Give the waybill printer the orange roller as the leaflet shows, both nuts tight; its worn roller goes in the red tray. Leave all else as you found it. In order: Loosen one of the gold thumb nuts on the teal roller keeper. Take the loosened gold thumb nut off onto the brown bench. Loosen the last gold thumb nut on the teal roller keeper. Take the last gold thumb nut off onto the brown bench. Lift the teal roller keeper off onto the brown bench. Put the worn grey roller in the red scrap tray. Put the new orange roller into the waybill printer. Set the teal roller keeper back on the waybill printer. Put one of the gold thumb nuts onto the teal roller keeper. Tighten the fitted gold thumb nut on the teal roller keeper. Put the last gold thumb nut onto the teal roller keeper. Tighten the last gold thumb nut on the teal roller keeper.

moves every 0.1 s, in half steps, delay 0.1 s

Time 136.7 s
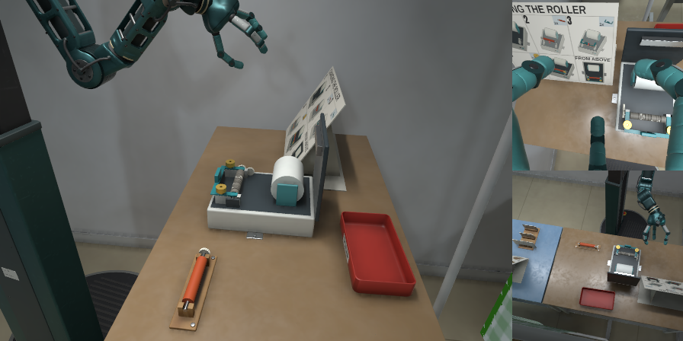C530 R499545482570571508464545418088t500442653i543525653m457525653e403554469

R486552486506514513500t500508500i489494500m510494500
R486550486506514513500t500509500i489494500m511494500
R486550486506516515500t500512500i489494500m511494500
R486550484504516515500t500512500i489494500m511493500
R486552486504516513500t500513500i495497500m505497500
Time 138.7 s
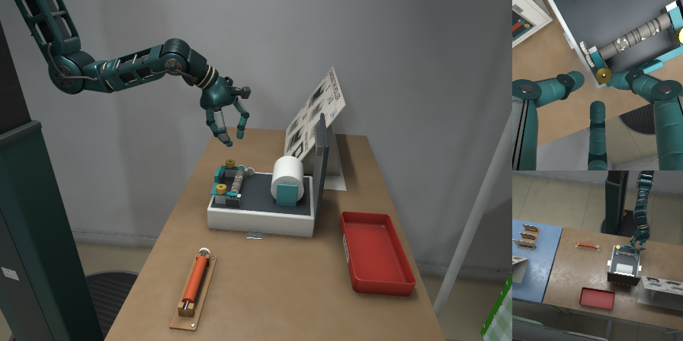C530 R485599467523597496411519458034t500474653i522512652m478513653e391558471

R504530499500502528500
R504524501501500526500
R502522500501500524500
R502518500501500520500
R502514500502500514500
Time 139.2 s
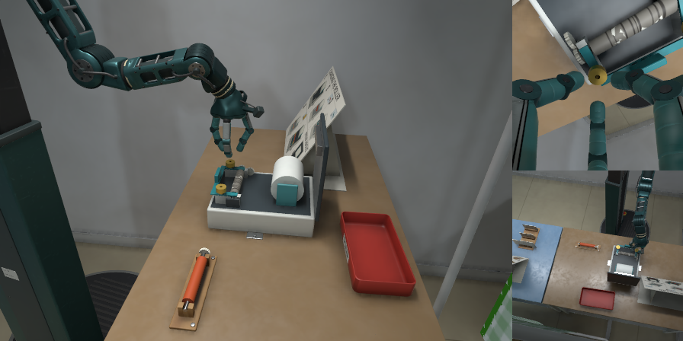C530 R485606466500600497409498459034t500474653i522513653m478513653e403554469

R502508500501500508500
hold
hold
hold
R498514502
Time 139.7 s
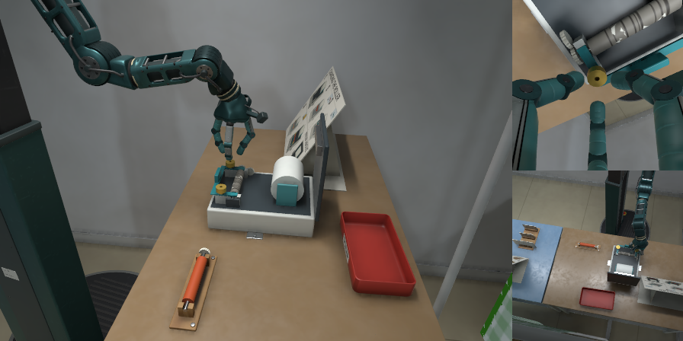C530 R485608466494600497409494459034t500474653i522513652m478513653e407552469

R498528500
R498532500
R500524500
R498518500
R498514500
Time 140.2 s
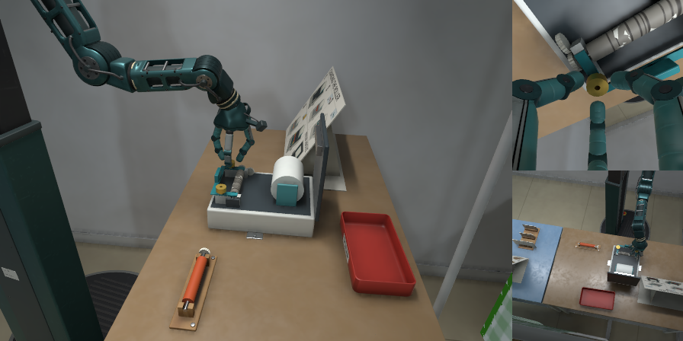C530 R485613466494600497409494459034t500474653i522513653m478513653e407552469

R498508500
R500504500
hold
hold
Rt500504500i498499500m503499500
Rt500506500i496497500m504497500
